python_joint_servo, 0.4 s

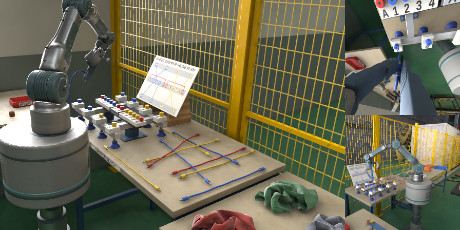R joints -52 40 82 24 73 -121, 308 514 1117, -45 6 -89, -28 -96 8, 11. Torso joints 296. Base. Camera -146 -1365 1599, 44 83 -34, 89 -46 4
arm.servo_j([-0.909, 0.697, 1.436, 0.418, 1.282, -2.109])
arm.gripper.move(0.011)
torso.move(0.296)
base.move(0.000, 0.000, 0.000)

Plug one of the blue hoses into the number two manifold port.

arm.servo_j([-0.797, 0.915, 1.170, 0.333, 1.349, -2.269])
arm.gripper.move(0.000)
